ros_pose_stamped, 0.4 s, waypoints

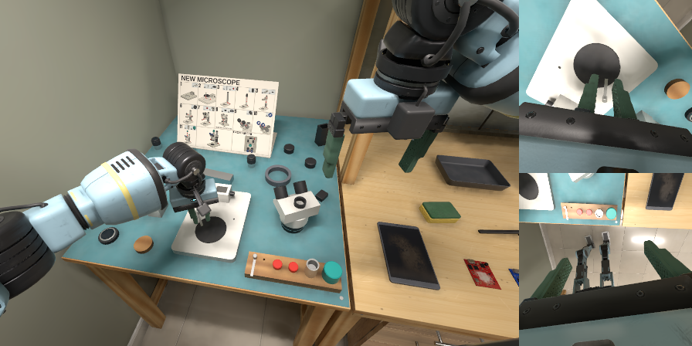R 386 -194 417, 0 0 -100, 0 -100 0, 110. L 555 113 100, 2 -1 -100, -19 98 -1, 22. Base. Head -6 43. Camera 139 -8 651, 72 -7 -69, -10 -100 0
right_pose: {position: {x: 0.3859, y: -0.1945, z: 0.4168}, orientation: {x: -1.000, y: 0.000, z: -0.001, w: 0.002}}
right_gripper: {position: 0.1100}
left_pose: {position: {x: 0.5552, y: 0.1131, z: 0.0996}, orientation: {x: -0.096, y: 0.995, z: -0.007, w: 0.008}}
left_gripper: {position: 0.0224}
base: {forward: 0.0000, left: 0.0000, turn_left: 0.000}
head: {pan: -0.100, tilt: 0.758}

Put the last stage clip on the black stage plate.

right_pose: {position: {x: 0.3856, y: -0.1947, z: 0.4167}, orientation: {x: -1.000, y: 0.000, z: -0.001, w: 0.002}}
left_pose: {position: {x: 0.5420, y: 0.0975, z: 0.1010}, orientation: {x: 0.125, y: 0.991, z: 0.029, w: 0.026}}
base: {forward: -0.0001, left: 0.0001, turn_left: 0.000}
